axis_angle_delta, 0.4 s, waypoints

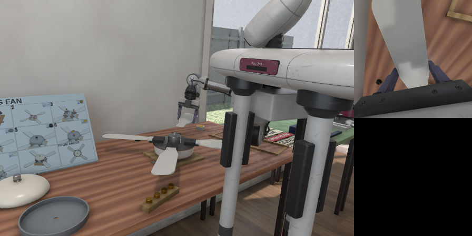R 745 21 117, 8 10 -99, -63 -77 -13, 76. Base. Camera -510 637 490, 88 -39 -25, -40 -92 4

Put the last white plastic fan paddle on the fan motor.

position: 0.2 2.3 -1.9; rotation: 0.21 -0.17 0.96 3.6; gripper: 6.6
base: 0.0 0.0 0.0
